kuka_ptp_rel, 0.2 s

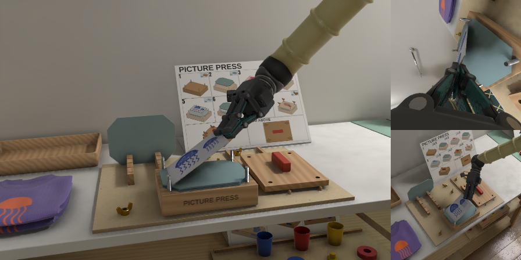R joints 121 11 25 85 31 -70 160, 737 49 157, -47 75 -47, -5 -55 -83, 1. Torso joints 579. Base. Camera -13 318 376, 93 -25 -26, -26 -96 -4

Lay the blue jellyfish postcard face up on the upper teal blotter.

PTP_REL {A1 -0.05, A2 -0.01, A3 -0.01, A4 -0.06, A5 -0.01, A6 -0.02, A7 -0.01}
GRIP(12.8)
